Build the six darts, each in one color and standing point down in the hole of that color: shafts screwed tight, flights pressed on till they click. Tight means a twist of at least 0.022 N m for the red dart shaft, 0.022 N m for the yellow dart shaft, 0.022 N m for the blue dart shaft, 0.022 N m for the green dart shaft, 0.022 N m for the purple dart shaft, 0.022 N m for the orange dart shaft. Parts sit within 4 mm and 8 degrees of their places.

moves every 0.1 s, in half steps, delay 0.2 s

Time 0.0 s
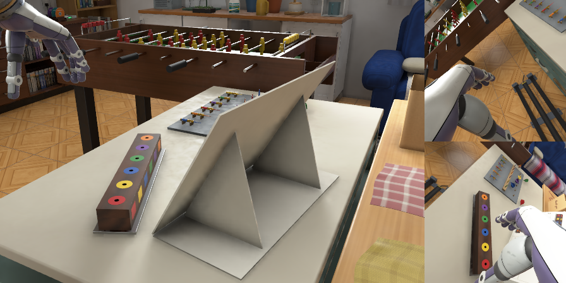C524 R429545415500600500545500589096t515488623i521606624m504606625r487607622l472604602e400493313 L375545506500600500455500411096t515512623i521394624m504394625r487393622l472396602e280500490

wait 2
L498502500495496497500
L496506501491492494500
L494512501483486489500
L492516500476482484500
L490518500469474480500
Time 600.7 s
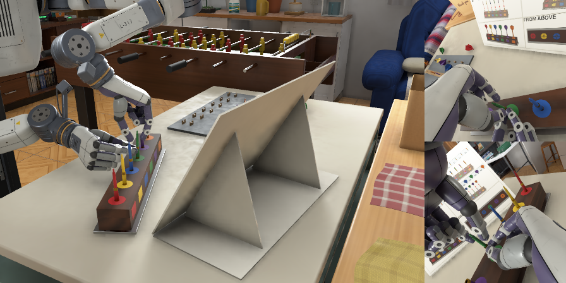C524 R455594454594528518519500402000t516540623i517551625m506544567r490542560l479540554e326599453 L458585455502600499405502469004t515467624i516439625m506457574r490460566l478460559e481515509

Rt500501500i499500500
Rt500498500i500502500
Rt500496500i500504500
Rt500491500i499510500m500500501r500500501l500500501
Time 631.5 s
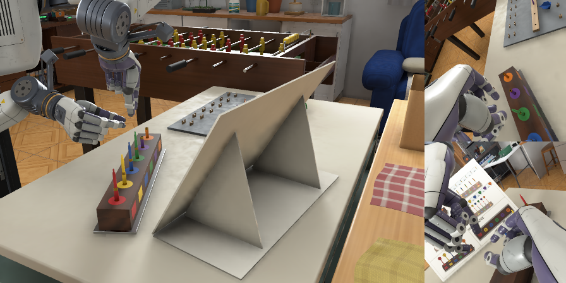C524 R449575454594528518519500402008t515530625i516563625m506543574r490540566l478539559e326598453 L457568455500600500503500400011t515471624i515435625m506457574r490460566l479461559e477498502

hold
R500500500 L500500500
B500501500
B499507500
B496518500
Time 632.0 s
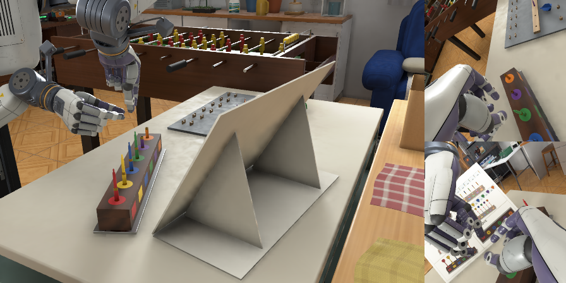C524 R449572454594528518519500402008t515530625i516563625m506543574r490540566l478539559e328598452 L457567455500600500503500400011t515471624i515435625m506457574r490460566l479461559e477497503

B493532500
B491545500
R503500505500500500500 B489555499
B487561499
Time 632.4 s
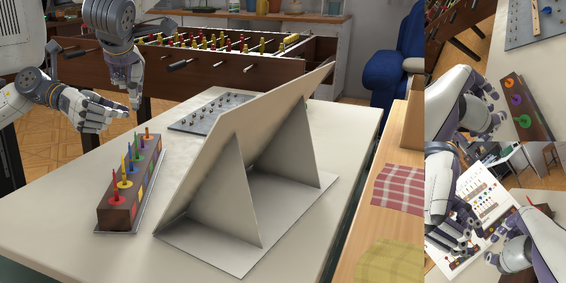C524 R452572459594527518519500402008t515530625i516563625m506543574r490540566l478539559e331598458 L460567460500600501502501400011t515471624i515435625m506457574r490460566l479461559e480497509

B486564499
B487563500
R500500500 B487561500
B489553500
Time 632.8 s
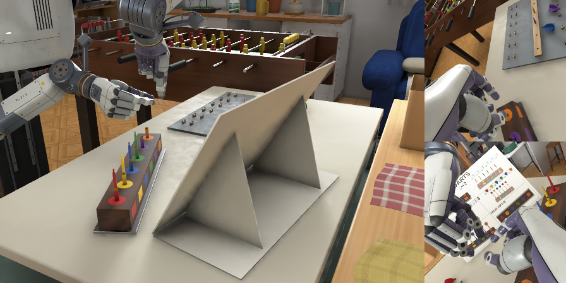C524 R464572482594528518519500402008t515530625i516563625m506543574r490540566l478539559e342598480 L471567483500600500502500400011t515471624i515435625m506457574r490460566l479461559e492497530

B491544499
B493531499
B496518500
hold
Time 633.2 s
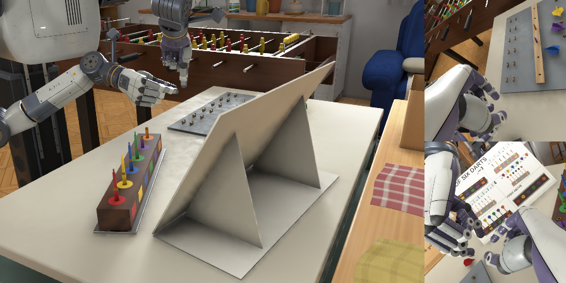C524 R475572503594528518519500402008t515530625i516563625m506543574r490540566l478539559e353598501 L482567505500600500502500400011t515471624i515435625m506457574r490460566l479461559e503497551

hold
hold
hold
hold
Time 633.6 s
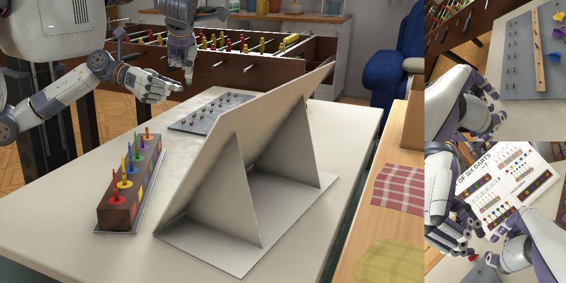C524 R477572507594528518519500402008t515530625i516563625m506543574r490540566l478539559e355598505 L484567508500600500502500400011t515471624i515435625m506457574r490460566l479461559e505497555

hold
hold
hold
hold
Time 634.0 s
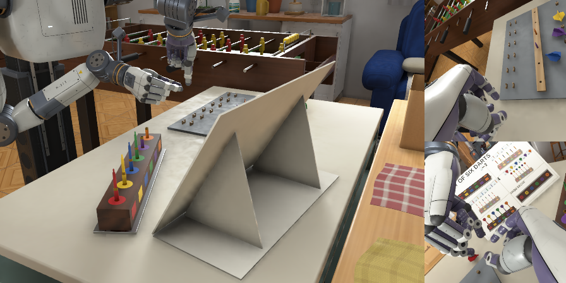C524 R476572507594527518519500402008t515530625i516563625m506543574r490540566l478539559e355598505 L484567508500600500502500400011t515471624i515435625m506457574r490460566l479461559e505497555

hold
R494500491500502500500 L503502504500496500500
R483500479500504500500 L506504507500490500500
R470500461500506500500 L511508514500482500500
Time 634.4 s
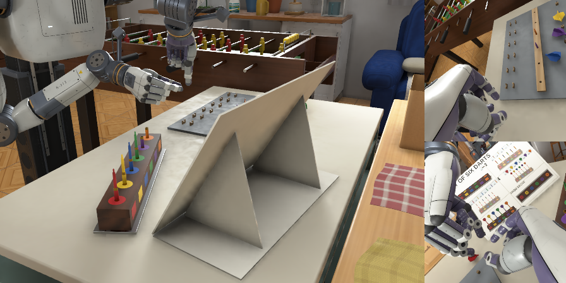C524 R476572506594527518519500402008t515530625i516563625m506543574r490540566l478539559e355598505 L484567508500600500502500400011t515471624i515435625m506457574r490460566l479461559e505497555

R458500445500510500500e461500478 L514512520500474500500
R449500429500514500500e454498465 L519516525500466500500
R441502422500514500500e452496436 L522516528500462500500
R441510422500514500500e447492433 L523518530500462500500
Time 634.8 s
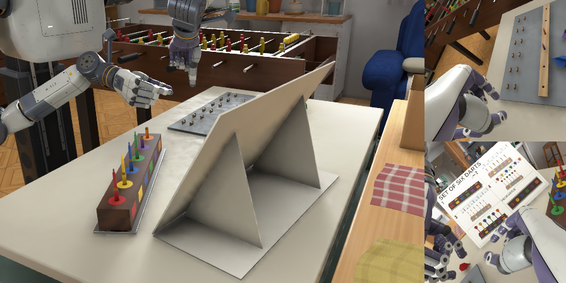C524 R469572497595528513513500401008t515530625i516563625m506543574r490540566l478539559e350598502 L486569511500600500517500401011t515471624i515435625m506457574r490460566l479461559e506499559

R446520425500514500500e439488464 L522518528500462500500
R452542434500514500500e432484489 L522518528500462500500
R458560445500512500500 L523516530500460500500
R466572456500508500500 L523518532500460500500
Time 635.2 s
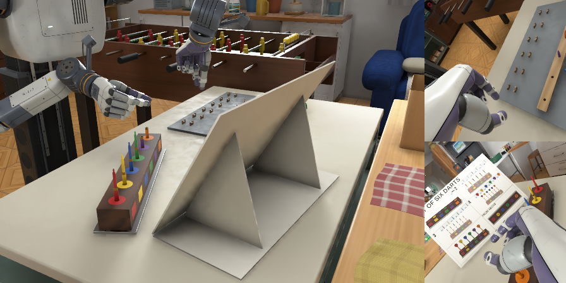C524 R458575481596528503503500400008t515530625i516563625m506543574r490540566l478539559e338597491 L491572517500600500544500410011t515471624i515435625m506457574r490460566l479461559e509501567

R475568466500506500500 L523518530500462500500
R483556475498506500500 L523518530500462500500e505510544
R489534486 L522516528500462500500e503506544
R494518493 L523516530498460500500e502506549
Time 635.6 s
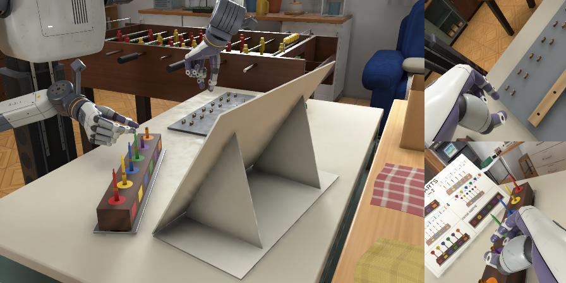C524 R451589472596528498498500400008t515530625i516563625m506543574r490540566l478539559e326593490 L496576523500600500567500426011t515471624i515435625m506457574r490460566l479461559e511504577

L523518530500460500500
R500500500 L523518530500462500500
L522518528500462500500
L522516528500462500500
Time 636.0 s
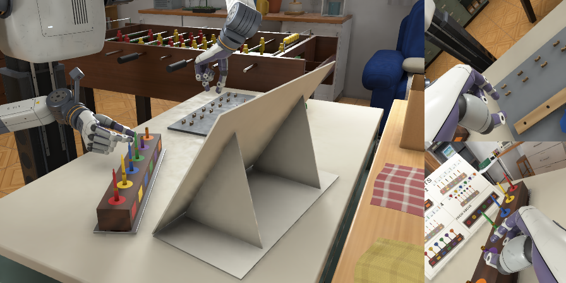C524 R450592470596528497497500400008t515530625i516563625m506543574r490540566l478539559e324592490 L500580530500600500585500448011t515471624i515435625m506457574r490460566l479461559e511506587

L523518530500460500500
L523518530500460500500e492504551
L523518530500460500500
L523516530500462500500
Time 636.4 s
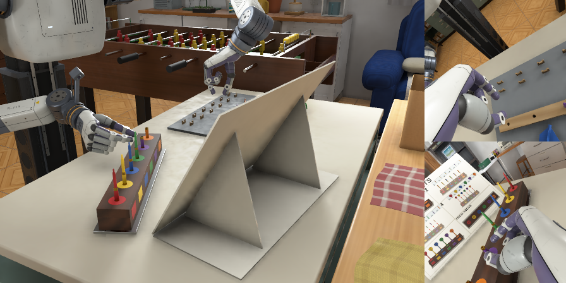C524 R450592470596528497497500400008t515530625i516563625m506543574r490540566l478539559e324592490 L505583536500600500596500473011t515471624i515435625m506457574r490460566l479461559e510509597

L523518530500462500500
L523518530498462500500
L522516528498462498500
L522516528500460500500e486504542
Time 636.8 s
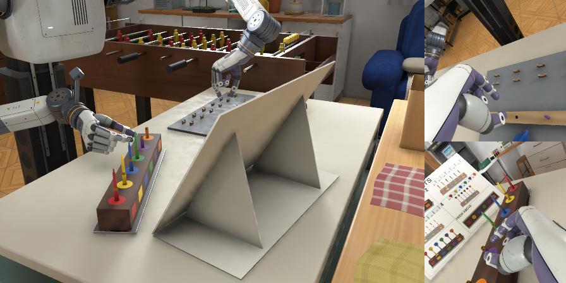C524 R450592470596528497497500400008t515530625i516563625m506543574r490540566l478539559e324593490 L510587542500600500600500501011t515471624i515435625m506457574r490460566l479461559e508510607

L523518530500460500500
L523518530500462500500
L521518530500462500500
L520514527500466500500
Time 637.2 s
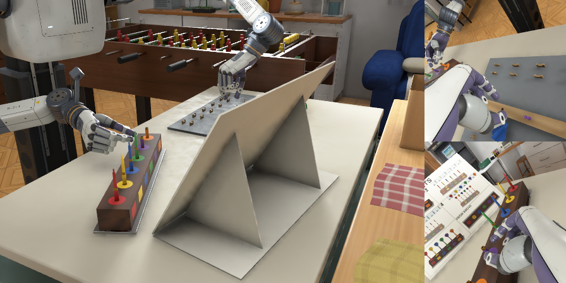C524 R450592470596528497497500400008t515530625i516563625m506543574r490540566l478539559e324592490 L514591548500600500596500529011t515471624i515435625m506457574r490460566l479461559e505512616

L517514523500470498500
L513510516500478498500
L508506511500486500500
hold
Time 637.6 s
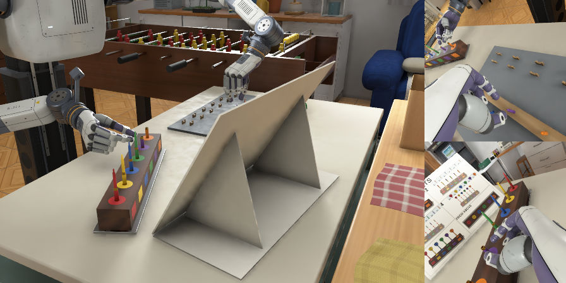C524 R450592470596528497497500400008t515530625i516563625m506543574r490540566l478539559e324592490 L518594553500600500586500551011t515471624i515435625m506457574r490460566l479461559e502514624

L500502502500498500500
L500500500
hold
L500500500
L500508500
L500516500
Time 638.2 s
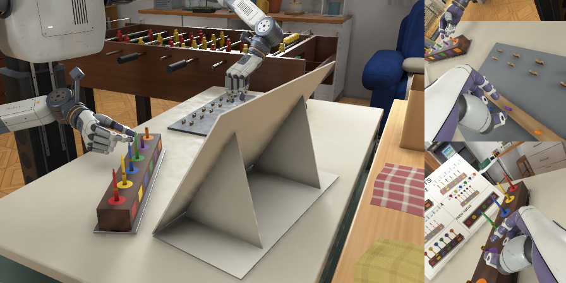C524 R450592470596528497497500400008t515530625i516563625m506543574r490540566l478539559e324592490 L519594554500600500584500554011t515471624i515435625m506457574r490460566l479461559e501514625

L500524500
L500530500e504504491
L500528500e504504491
L500522498e503504493
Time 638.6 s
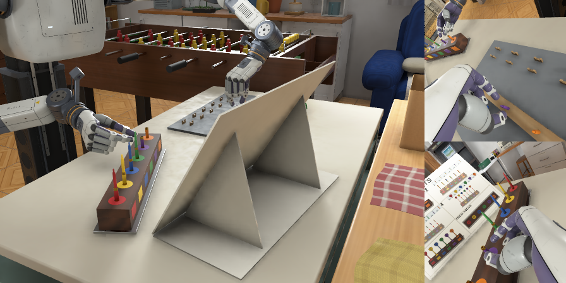C524 R450592470596528497497500400008t515530625i516563625m506543574r490540566l478539559e324592490 L519598554500600500584500554011t515471624i515435625m506457574r490460566l479461559e501515625

L498514500e503500495
L500508500e502496498
hold
hold
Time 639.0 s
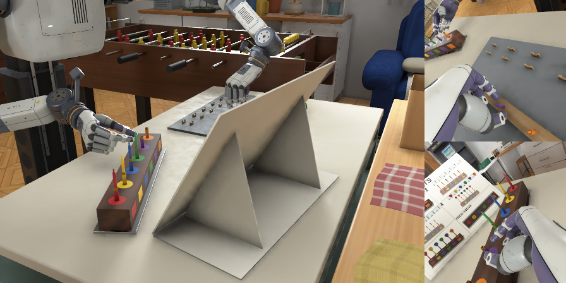C524 R450592470596528497497500400008t515530625i516563625m506543574r490540566l478539559e324592490 L519602554500600500584500554011t515471624i515435625m506457574r490460566l479461559e502516623

hold
hold
Lt500495500i500505500
hold
Li501505500
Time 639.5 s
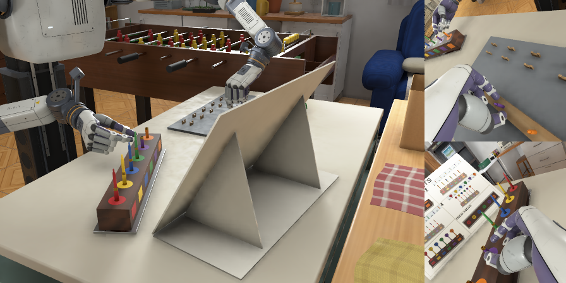C524 R450592470596528497497500400008t515530625i516563625m506543574r490540566l478539559e324593490 L519602554500600500584500554011t515471624i515435625m506457574r490460566l479461559e502515623

Lt500496500i501506500
Lt500496500
Lt500496500i500505500
Lt500496500i501506500
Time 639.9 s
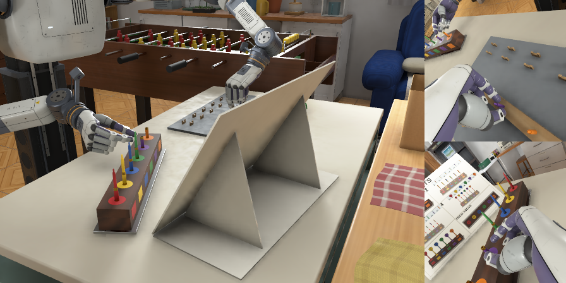C524 R450592470596528497497500400008t515530625i516563625m506543574r490540566l478539559e324593490 L519602554500600500584500554003t515466624i516441626m506457574r490460566l479461559e502515623

Lt500496500
Lt500499500i500503499
Lt500494498i500506497m500500498r500500499l500500499
Lt501492497i501507497m500500497r500500497l500500497
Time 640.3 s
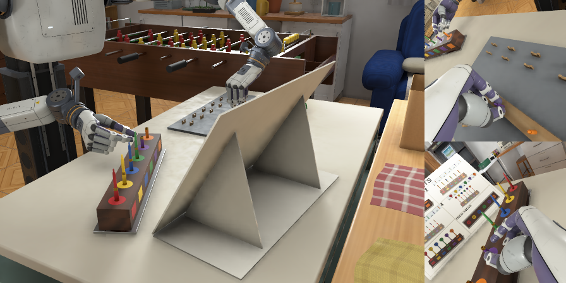C524 R450592470596528497497500400008t515530625i516563625m506543574r490540566l478539559e324593490 L519602554500600500584500554000t515463625i517445627m506457574r490460566l479461559e502515623

Li501505498m500500497
L500498500t501492497i501504498m500500497r500500497
L500496500i501503498m500500497r500500497l501499498
L500486500i500503498m500500497l501499498
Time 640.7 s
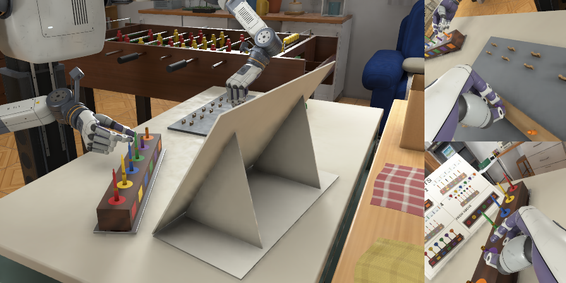C524 R450592470596528497497500400008t515530625i516563625m506543574r490540566l478539559e324593490 L519602554500600500584500554000t515464625i517448626m506456571r490460563l479461557e502515623

L500476500i500503498m500500497r500500497l501499498
L500470500i500503498m500500497r500499497l500500498
L500472502
L500480500i501503498m500500497l500499498
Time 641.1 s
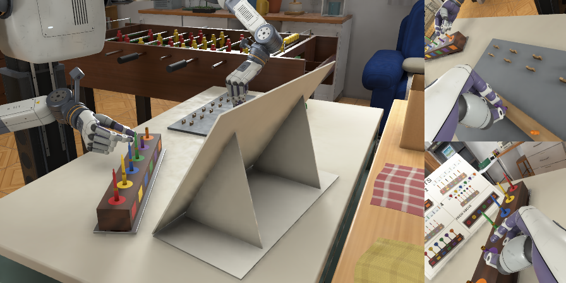C524 R450592470596528497497500400008t515530625i516563625m506543574r490540566l478539559e324593490 L519599554500600500584500554000t515464624i517448626m506456568r490460560l479460555e502515624

L500490500
Lm500499498r499499499l500499499
hold
hold
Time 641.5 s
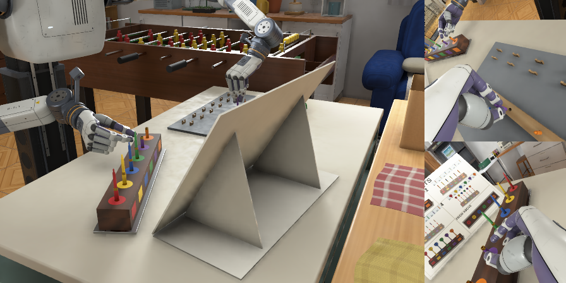C524 R450592470596528497497500400008t515530625i516563625m506543574r490540566l478539559e324593490 L519595554500600500584500554000t515464624i517449626m506456565r490459558l479459553e501514625

L497500495500494500500
L491498486500490500500
L483496475500482500500
L474494464500474500500t502491497i500502498r500499500
L468494455500468498500
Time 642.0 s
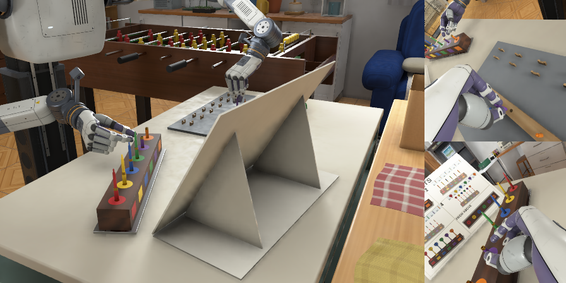C524 R450592470596528497497500400008t515530625i516563625m506543574r490540566l478539559e324593490 L518595553500600500582500557000t515464624i517449626m506455564r490459558l478459552e501514625

L463492450500464498500
L460492447498462500500e496492503
L460492447498462500500e500486498
L460492445500462500500e505490493
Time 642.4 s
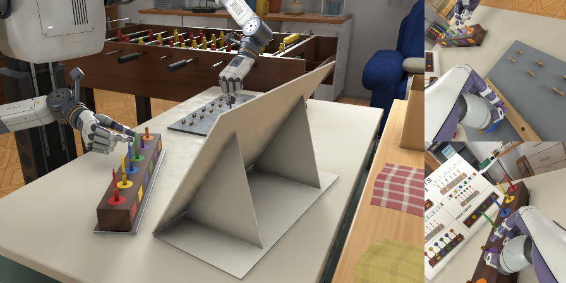C524 R450592470596528497497500400008t515530625i516563625m506543574r490540566l478539559e324593490 L512594544501600500568499573000t515464624i517449625m506455564r490458558l478459552e500514627

L462492447500460500500e504492491
L462492447500460500500e508492488
L460492447498460500500e509494484
L460492447498462500500e513496473
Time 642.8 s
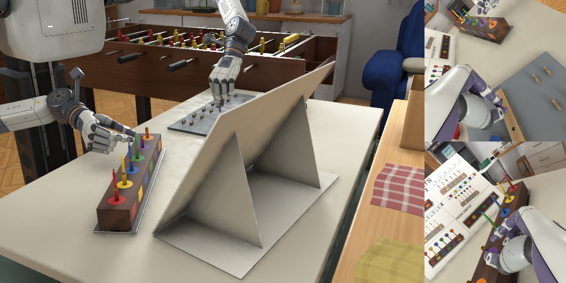C524 R450592470596528497497500400008t515530625i516563625m506543574r490540566l478539559e324592490 L504592533501600501545499589000t515464624i517449625m506455564r490458558l478459552e501511625

L460492447500462500500e515506472
L462492447500462500500e517506464
L460492447500460500500
L460492445498460500500
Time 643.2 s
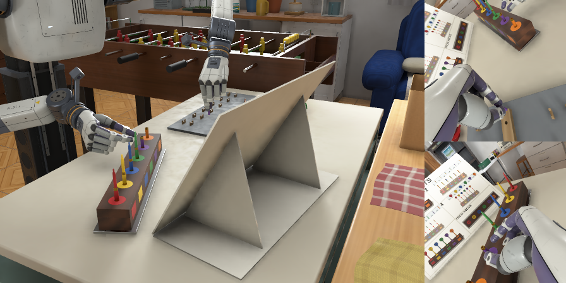C524 R450592470596528497497500400008t515530625i516563625m506543574r490540566l478539559e324592490 L496591522501600501519499598000t515464624i517449625m506455564r490458558l478459552e503511620

L462492445498460500500
L462492447500460500500
L462490447500460500500
L462492445498460498500
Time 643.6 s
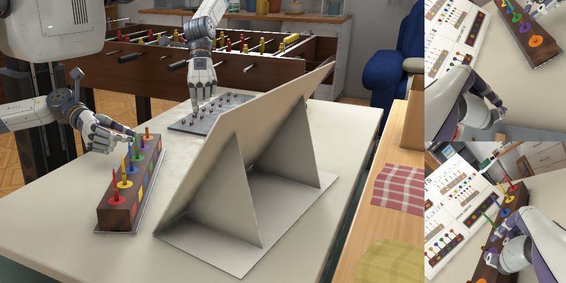C524 R450592470596528497496500400008t515530625i516563625m506543574r490540566l478539559e324592490 L488589511500600501492499600000t515464624i517449625m506455564r490458558l478459552e507513610

L462492445498460498500e511522406
L460492445500460500500e508520398
L462492445500460500500e503516397
L460494447500460500500e494518391
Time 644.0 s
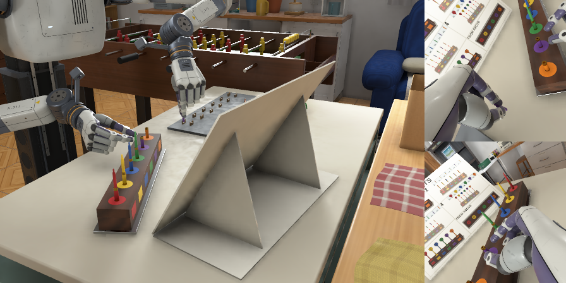C524 R450592471596528496496500400008t515530625i516563625m506543574r490540566l478539559e324592490 L480587499500600500464500593000t515464624i517449625m506455564r490458558l478459552e511519593

L460492447500460500500
L460492447500462500500
L460492445500462500500
L460492445500462500500e466502393
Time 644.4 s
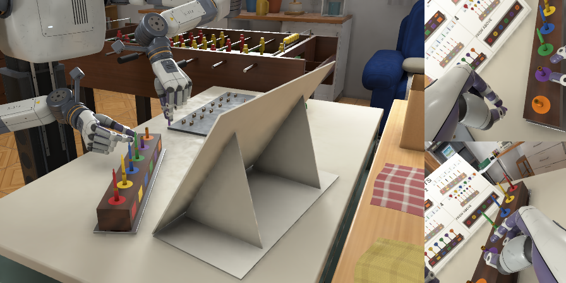C524 R450592470596528496496500400008t515530625i516563625m506543574r490540566l478539559e324592490 L472586488500600500439500579000t515464624i517449626m506455564r490458558l478459552e510522571

L462492447500462500500e460496398
L465492450500464498500e456500407
L469496459502470498500
L480496472502480500500
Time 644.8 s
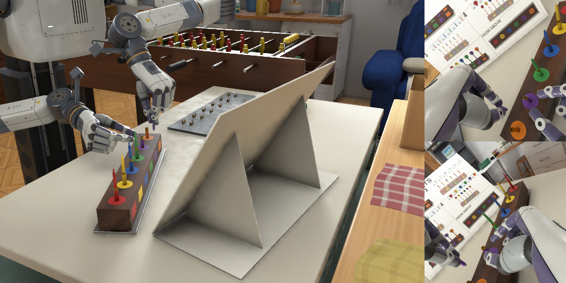C524 R450592470596528496496500400008t515530625i516563625m506543574r490540566l478539559e324592490 L464584477500600500420500560000t515464624i517448626m506455564r490458558l478459552e503524550

L488496482500488500500
L494498491500494500500
Lt503491498
hold
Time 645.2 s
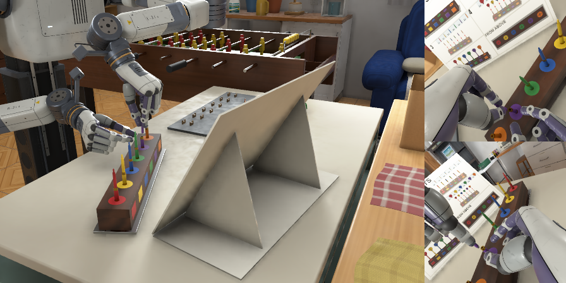C524 R450592470596528497496500400008t515530625i516563625m506543574r490540566l478539559e324592490 L459583470500600500411500546000t515464624i517448626m506455564r490458558l478459552e497526539

hold
R504502499 L500502500498500500500
R510504498502500500500 L498504500
R516504497 L498506500
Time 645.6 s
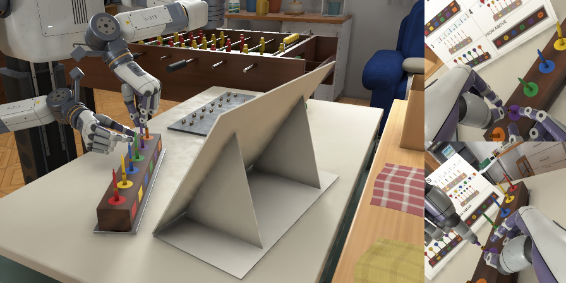C524 R450592470596528497497500400008t515530625i516563625m506543574r490540566l478539559e324592490 L459583470500600500411500545000t517464625i517448626m506455564r490458558l478459552e496526538

R520506498 L498506500
R520506498e522508496 L500506500
R518506500e519506494 L498506502
R514504499 Lt500491497i500502498
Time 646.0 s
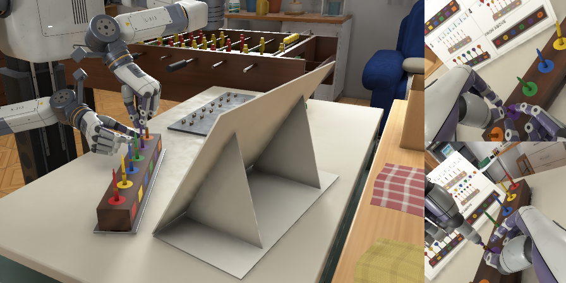C524 R453593470596527497497501400008t515530625i516563625m506543574r490540566l478539559e327593490 L459584470500600500411500545000t517464625i517448626m506455564r490458558l478459552e496527538

R510502500 L498502500
hold
hold
L500502500
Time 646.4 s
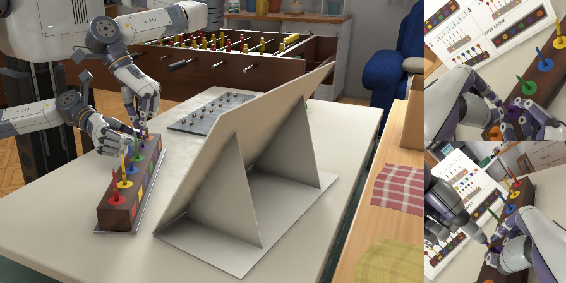C524 R456594470596527497497501400008t515530625i516563625m506543574r490540566l478539559e330594489 L458585470500600500411500545000t516464625i517448626m506455564r490458558l478459552e496527538

hold
Rt500506500i500496500
hold
Ri500495500
Rt500505500i500495500
Rt500500499i500495500
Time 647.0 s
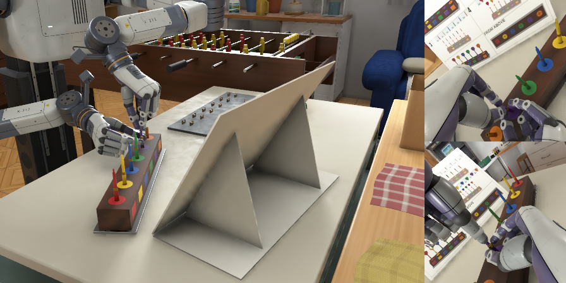C524 R456594470596527497497500400002t515535625i516560625m506543574r490540566l478539559e330594489 L458585470500600500411500545000t516464624i517448626m506455564r490458558l478459552e496527538

Ri500495500
Rt500503499i500498499
Rt501509498i501495498m500500499r500500499l501500499
Rt501511498i501494497m500500497r500500497l501500497
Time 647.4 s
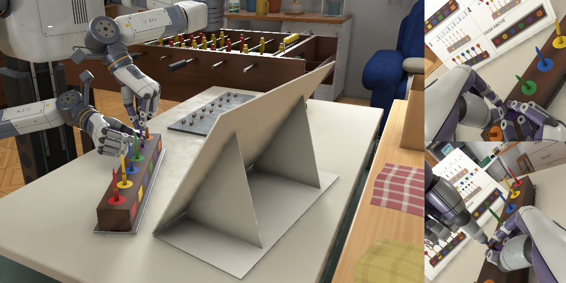C524 R456594470596527497497500400000t515535624i516556626m506543574r490540566l478539559e330594489 L458585470500600500411500545000t516464624i517448626m506455564r490458558l478459552e496527538

hold
Rt501508498i501493498m500500497r500500497
Rm500500497r500500497l500500498
Rm500500497l500500498
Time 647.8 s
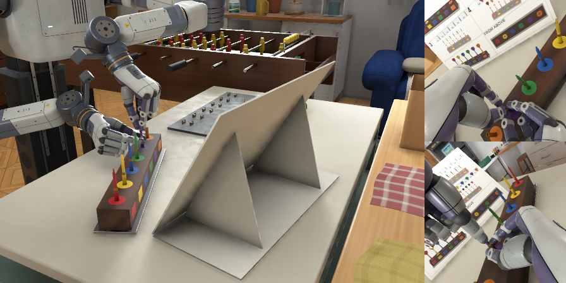C524 R456594470596528497497500400000t515537625i516556625m506544572r490540563l479539557e330594489 L458585470500600500411500545000t516464624i517448626m506455564r490458558l478459552e496527538

Rm500500497r500500497l500501498
L500502500500508500500
Rm500500497r500501498l500501498 L500502500500544500500
L502502500500582500500e541468561
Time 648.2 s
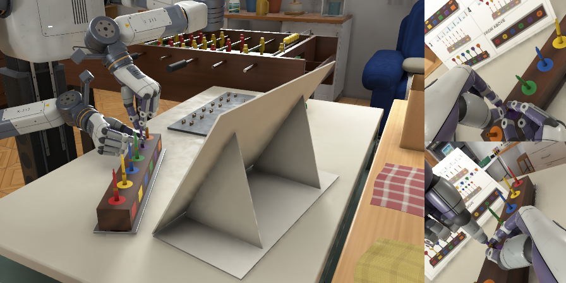C524 R456594470596527497497500400000t515537625i516556626m506544568r490540560l479540554e330594489 L458585470500600500411500545000t516464624i517448626m506455564r490458558l478459552e496527538

L502502502500604500500
Rm500501498r499501499 L502502502500610500500e541464581
L500502500500610500500
L500502500500604502500e524452554
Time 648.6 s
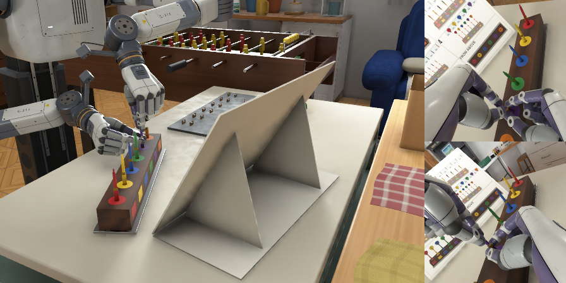C524 R456594470596527497497500400000t515537625i516555626m506544566r490541559l478541553e330595489 L458585470500600500441500581000t516464624i516448626m506455564r490458558l478459552e503522548

L502502500498588502500e510442529
L504502499498574502500
L502502500500564500500
L502502498500560500500
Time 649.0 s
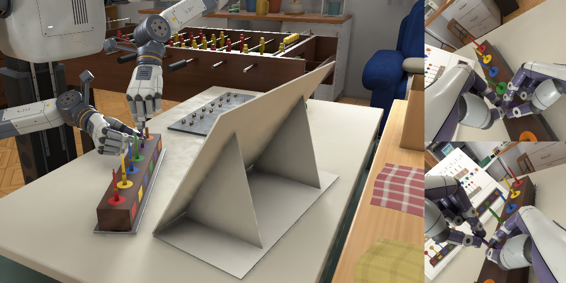C524 R456594470596528497497500400000t515537625i516555626m506545565r490541558l478541553e330595489 L458585470501600500516500599000t516464624i516448626m506455564r490458558l478459552e507512558

L502502498500558500500
L502502498498560502500e505554505
L502502500498560502500e504588509
L502502500500572502500e492604491
